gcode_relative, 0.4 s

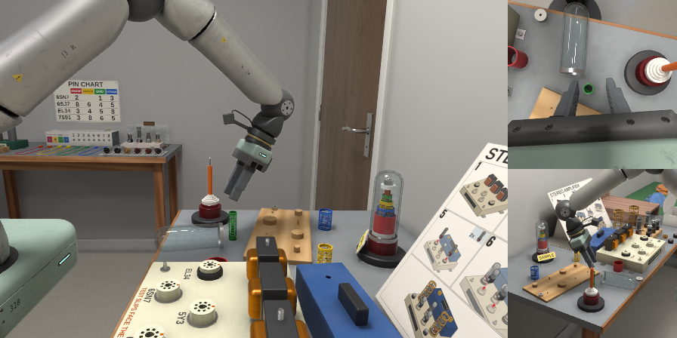R 444 275 912, -45 -14 -88, -30 95 1, 38. Camera 458 -465 1125, 5 98 -21, 100 -4 2

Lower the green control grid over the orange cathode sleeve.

G91 G1 X2.1 Y-7.6 Z-16.0 A0.1 B-0.2 C2.0 S38.0
